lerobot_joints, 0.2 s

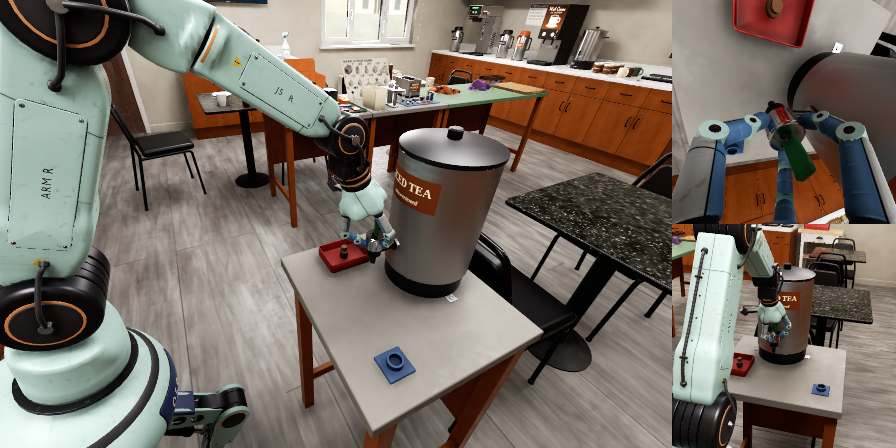R joints -4 6 108 -6 35 21, 499 25 962, 35 -2 -94, 91 -22 34, 37, tips 0 -27 146, 23 15 146, -22 14 146. Torso joints 174. Camera 211 -436 1365, 32 76 -57, 93 -37 3
{"j1.pos": -4.4, "j2.pos": 6.3, "j3.pos": 108.0, "j4.pos": -6.2, "j5.pos": 34.8, "j6.pos": 21.5, "grip.pos": 26, "thumb_x.pos": 0.0, "thumb_y.pos": -26.8, "thumb_z.pos": 145.7, "index_x.pos": 22.6, "index_y.pos": 15.1, "index_z.pos": 146.4, "middle_x.pos": -21.8, "middle_y.pos": 14.4, "middle_z.pos": 145.9, "t1.pos": 174.3}

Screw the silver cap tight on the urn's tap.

{"j1.pos": -4.2, "j2.pos": 6.0, "j3.pos": 108.9, "j4.pos": -5.8, "j5.pos": 33.4, "j6.pos": 46.3, "grip.pos": 16, "thumb_x.pos": 0.0, "thumb_y.pos": -21.2, "thumb_z.pos": 143.7, "index_x.pos": 13.7, "index_y.pos": 11.1, "index_z.pos": 142.9, "middle_x.pos": -13.8, "middle_y.pos": 7.2, "middle_z.pos": 142.1, "t1.pos": 174.3}
